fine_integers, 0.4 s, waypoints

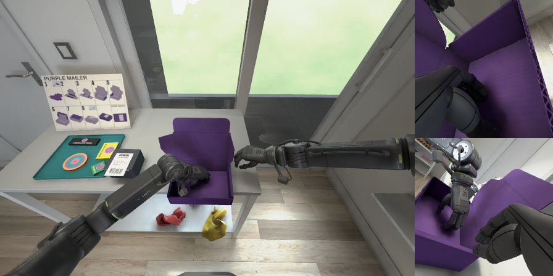R 474 -121 926, 15 35 -92, 35 85 38, 3, tips 13 31 104, 17 47 106, 3 48 105, -10 48 102, -23 49 92. L 459 30 814, 0 1 -100, -48 88 1, 45, tips 11 -7 104, 16 -63 104, 3 -66 104, -11 -71 102, -23 -72 92. Base. Head 0 45. Camera 132 0 1416, 71 0 -71, 0 -100 0
47433,-12149,92626,5892,29479,5818,349,1298,3133,10420,1735,4723,10554,307,4762,10507,-1012,4764,10225,-2307,4912,9173,45859,3015,81395,-7842,30388,203,4465,1118,-719,10419,1639,-6272,10380,306,-6615,10395,-1075,-7074,10234,-2296,-7213,9173,0,0,0,-14,7852

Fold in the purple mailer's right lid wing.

48696,-8476,92417,8760,27989,6413,381,1301,3142,10420,1762,4755,10534,306,4768,10505,-1011,4828,10229,-2311,4968,9175,45667,2950,80385,-7819,30480,374,4714,1242,-996,10437,1731,-6924,10494,321,-7003,10547,-1078,-7126,10233,-2300,-7226,9195,0,1,-1,-13,7837
